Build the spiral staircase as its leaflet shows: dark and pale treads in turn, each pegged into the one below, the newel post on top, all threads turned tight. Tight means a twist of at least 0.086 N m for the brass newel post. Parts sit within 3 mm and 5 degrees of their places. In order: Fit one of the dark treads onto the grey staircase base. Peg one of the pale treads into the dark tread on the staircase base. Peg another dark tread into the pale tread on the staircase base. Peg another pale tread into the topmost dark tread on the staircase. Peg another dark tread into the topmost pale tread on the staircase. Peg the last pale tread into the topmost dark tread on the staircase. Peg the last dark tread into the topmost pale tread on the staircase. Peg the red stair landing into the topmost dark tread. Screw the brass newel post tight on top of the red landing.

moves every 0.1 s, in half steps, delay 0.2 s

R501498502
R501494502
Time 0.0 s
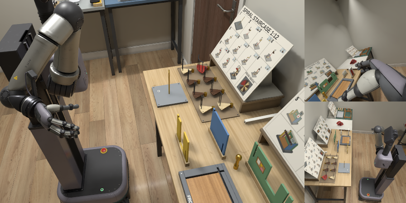C542 R442625375593531522524497403081t513490603i518589604m503590605r489590602e434578438

R501484502e500486500
R499468502e501468498
R499450502e500452500
R499436502e501444504
R501432502e500442506
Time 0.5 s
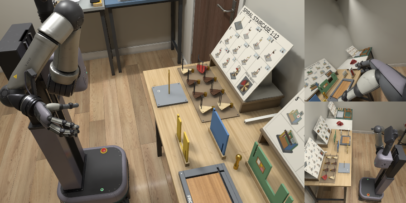C542 R442623375593531522524497403081t513490603i518589604m503590605r489590602e434577439

R501432502e500442506
R501438504e501442502
R499440502e500442500
R499442502e500442500
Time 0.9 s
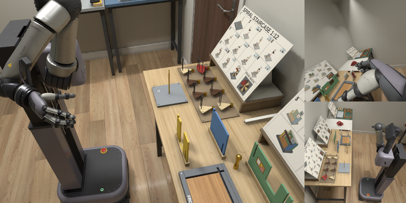C542 R442613375593531522524497403081t513490603i518589604m503590605r489590602e434568439

R499444502e499444498
R501444502e500444500
R501444502e501444498
R501448502e499444496
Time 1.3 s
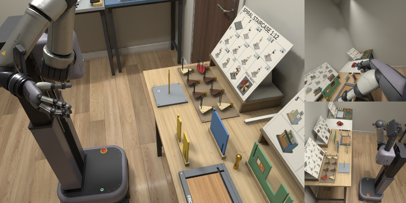C542 R442604375593531522524497403081t513490603i518589604m503590605r489590602e434559440

R501458504e499444489
R501472504
R499486502
hold
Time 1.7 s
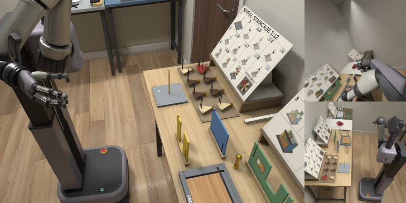C542 R442596375593531522524497403081t513490603i518589604m503590605r489590602e434550439

hold
hold
hold
B500499503
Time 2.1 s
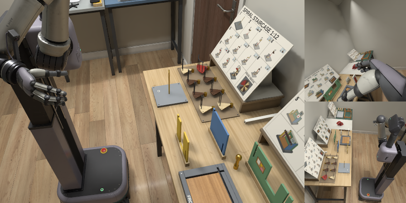C542 R442595375593531522524497403081t513490603i518589604m503590605r489590602e434547438

B500495515
B500489533
B500483550
B500479562
B500477568
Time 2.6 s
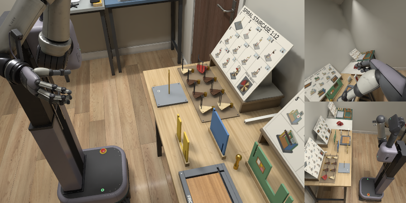C542 R446594376592531525528497404081t513490603i518589604m503590605r489590602e436547438

B501476569
B501478563
B500483551
R500498506 B500489535
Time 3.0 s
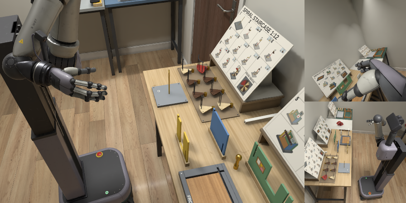C542 R466595379585531542545497411081t513490603i518589604m503590605r489590602e444547439

B500495517
hold
hold
hold
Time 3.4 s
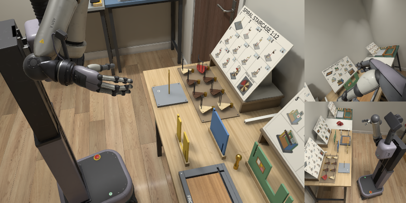C542 R477595383580531551554497416081t513490603i518589604m503590605r489590602e448547441

hold
hold
hold
hold
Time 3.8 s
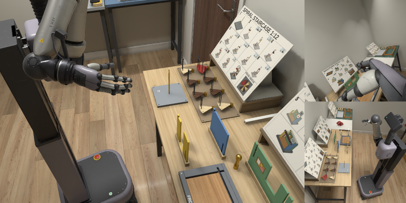C542 R477595383580531551554497416081t513490603i518589604m503590605r489590602e448547441

hold
Ri498500500m500490501r500495501
Ri497500500m500463490r500472498
Ri496500500m501451469r501448478
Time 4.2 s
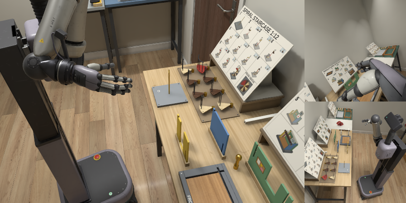C542 R477595383580531551554497416081t513490603i518589604m503590605r489590602e448547441

Ri497500500m502464462r502455460
Rm501485472r500476459
Rm501496488r501495476
Rm500498494r501499491
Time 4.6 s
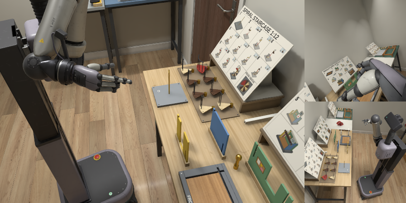C542 R477595383580531551554497416063t513490603i514589604m504540577r491539581e448547441

Rr501500496
Rm500500497r500500498
R503500503496498501500
R511502504491496501500
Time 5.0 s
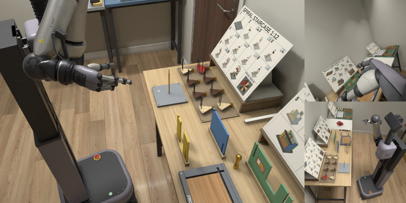C542 R477595383580531551554497416061t513489603i513589604m505536564r492534557e448547441

R522504505482492503500
R534506506474488504500
R546508508465484506500
R559512514455478505500
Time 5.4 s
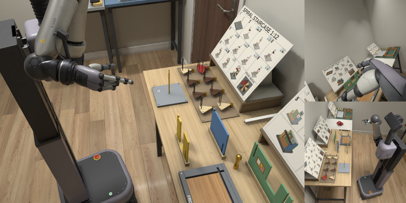C542 R478595383579533551556494417061t513489603i513589604m505537562r491534556e449548441

R570516517446474504500e522510509
R583520521438470504500e524512511
R594526529432466502500e527516513
R604534536427462500500e535520515
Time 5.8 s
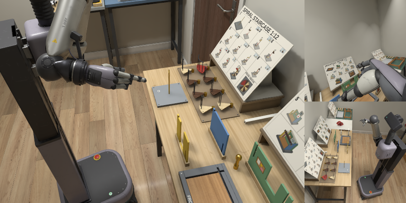C542 R486597384573547550564479427061t513489603i513589604m505537562r491534556e452549442

R614542545421458499500e538524518
R623550557418454496500e540526519
R631558570415450491500e542530521
R635566585415448484500e544532522
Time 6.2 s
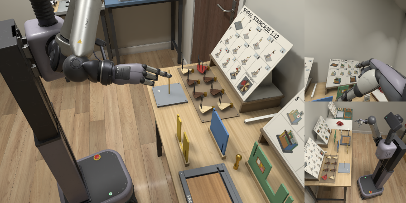C542 R501603389563565542577456454061t513489603i513589604m505537562r491534556e457552444

R636576601414448480500e543536524
R635584619416446474500e544538526
R630594636417448470500e544542528
R623600653421448465500e541546529
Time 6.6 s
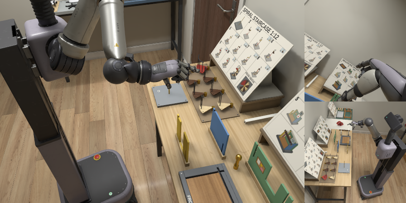C542 R522613400558577525580440501061t513489603i513589604m505537562r491534556e464557448

R609606670426450463500e541548531
R594608684431454460500e537550530
R576610695438458458500e536550532
R560608705446466456500e534554531
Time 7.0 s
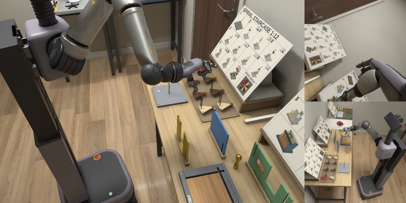C542 R540627418565576511565438544061t513489603i513589604m505537562r491534556e470564452

R550600699460482459500e534556527
R543584679480504463500e534558519
R539566640501528471500e534556511
R532556600516548482500e532552504
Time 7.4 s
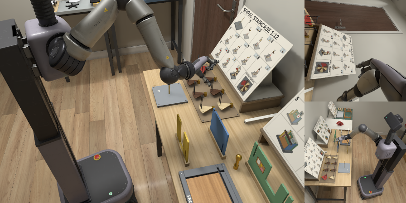C542 R555645452580559502536447577061t513489603i513589604m505537562r491534556e476572457

R523552568523560492500e530548499
R509554551525564506500e526546496
R496556547526564516500e523540494
R482556553527560527500e518534497
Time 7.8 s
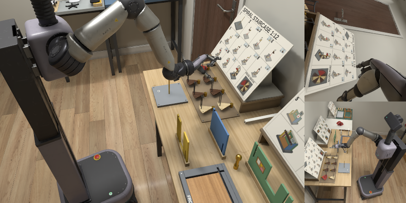C542 R561655470587549488543440567061t513489603i513589604m505537562r491534556e481580459

R469552566529554536500e513528498
R460542582529546542500e509520499
R451530598531538547500e506514500
R446516609533528550500e504508501
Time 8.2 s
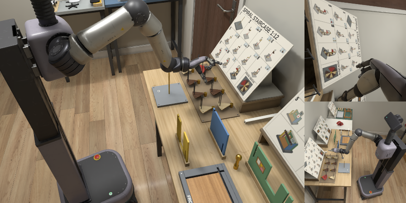C542 R560665478573561469568439539061t513489603i513589604m505537562r491534556e484586458

R443508610533520550500e502504501
R442498608531512547500e500502500
R442492599530508545500e500500500
R445488590528504540500e501500498
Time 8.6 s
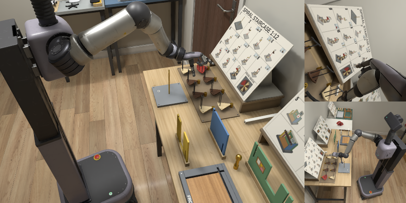C542 R551670494548582469588454516061t513489603i513589604m505537562r491534556e485588458

R453484578525502535500e501500498
R459484565521500527500e501500496
R468486549516500522500
R477488535512500514500
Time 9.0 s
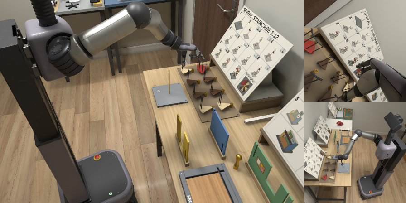C542 R542669509527594482596474507061t513489603i513589604m505537562r491534556e485588458

hold
hold
R497498503
hold
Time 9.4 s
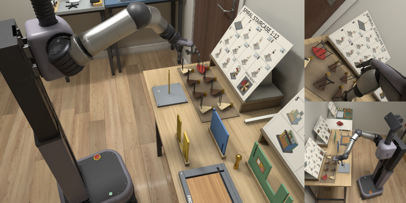C542 R538667515517598489598483505061t513489603i513589604m505537562r491534556e485588458

hold
hold
hold
R496496501
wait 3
Rt500501500i500499500
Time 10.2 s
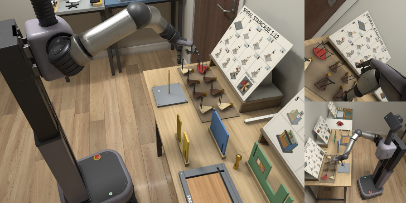C542 R538667516517598489598483505061t513489603i513589604m505537562r491534556e485588458

R498500501t500508501i500492501
R498504501t500511497i499486493
R498510499t500513492i500485488
R500516500t500513487i500489488
R500520500t500511489i501491493
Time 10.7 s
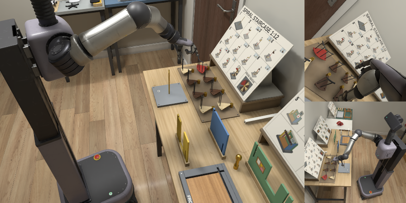C542 R537667516517598489598483505048t513497604i513579604m505537562r491534556e485588458

R502524501t500511494i501490498
R502526501t501510498i501489500
R502528501t501510500i500495500
R502528501t500502500i500498499
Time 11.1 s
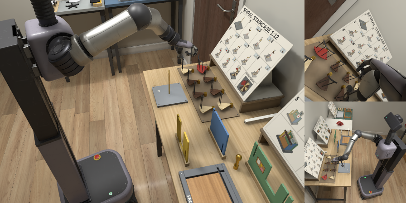C542 R538670516517598489598483505025t513512591i514564592m505537562r491534556e485590459

R501528502t500505498i501492496m500500498r500500498
R501528502t500499499i500498500m500500501r501500500
R501528502t501502500m500500501r500500501
R502526501t501505499i501495499m500500499r500500499
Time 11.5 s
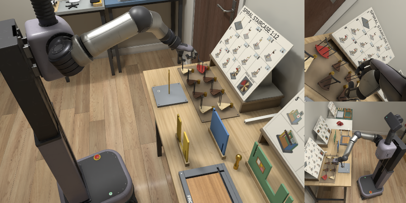C542 R538674516517598489598483505015t514520591i514558591m505537562r491534555e486593460

R502526501t500501500i500501500m500501500r499500500
R502524501m500500501
R500522500t500498501i499504501m500500501r500500501
R500518500
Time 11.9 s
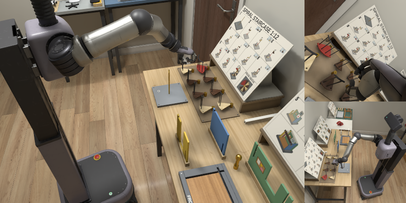C542 R539679516517598489598483505008t514524590i515553590m505537561r491534555e486596462

R500512500
hold
hold
hold
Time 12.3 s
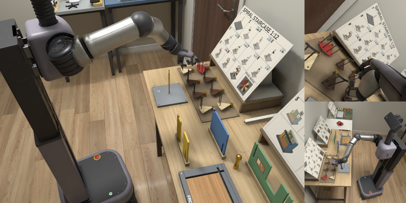C542 R540683516517598489598483505012t514522591i514557591m505537562r491534555e486599462

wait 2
R498508499
R498516499
R498530499499500502500
R500536500
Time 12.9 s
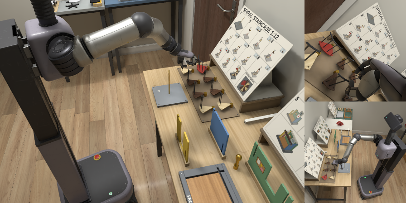C542 R540683516517598489598483505012t514522591i514557591m505537562r491534555e486599463

R501538498
R499534498
hold
R498510499
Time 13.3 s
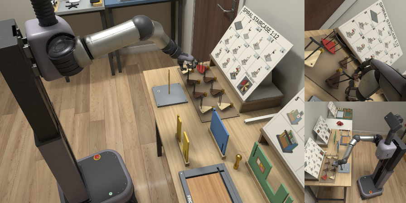C542 R540689516516598489599484505012t514522591i514557591m505537562r491534555e487603464

hold
hold
hold
hold
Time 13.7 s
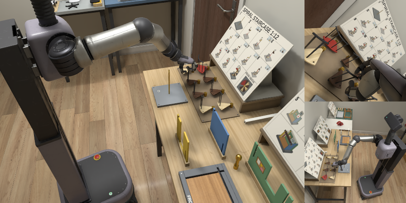C542 R540692516516598489599484505012t514522591i514557591m505537562r491534555e487605464

hold
R498498501t500505500i500495500
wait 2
R498496501i500495500
Rt500501500
Rt500501500i501495500
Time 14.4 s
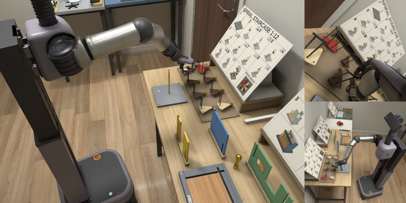C542 R540692516516598489599484505006t514526591i515553591m505536562r491534555e487605464

Rt500502500i501495500
Rt500503500i501495500
Rt500504500i500495500
Rt500504500
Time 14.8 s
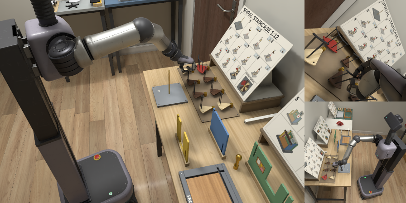C542 R540691516516598489599484505001t514528591i516547592m505536562r491534555e487605464

Rt500502500i500499500
Rt501502498i501498498
Rt501504497i501495497m500500497r500500498
hold
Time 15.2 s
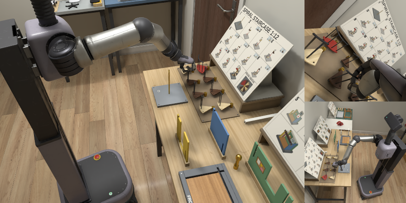C542 R540691516516598489599484505000t514531591i516544593m505536562r491534555e487605464

Rt500504498i501495497m500500497r500500497
Rm500500497
Rr500500498
Rm500500497r500500498
